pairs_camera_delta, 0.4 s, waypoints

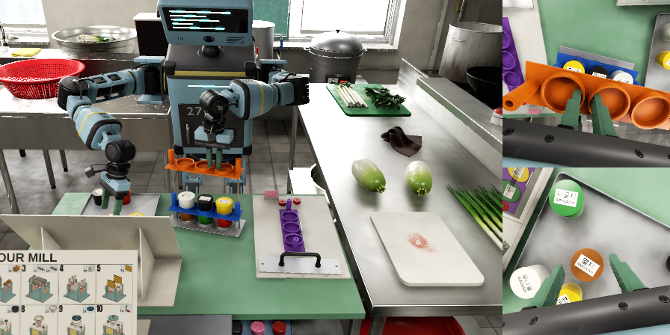R -463 141 1411, -25 93 28, -68 -37 64, 69. L -117 -6 1368, -3 88 47, -97 -14 19, 18. Base. Camera 1733, 3 -88 -47

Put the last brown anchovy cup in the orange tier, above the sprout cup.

L: position x=+0 y=+9 z=+6 rotation rx=+0.0 ry=-0.1 rz=+0.1 grip=-18 | base forward=+0 left=+0 turn_left=+0.0
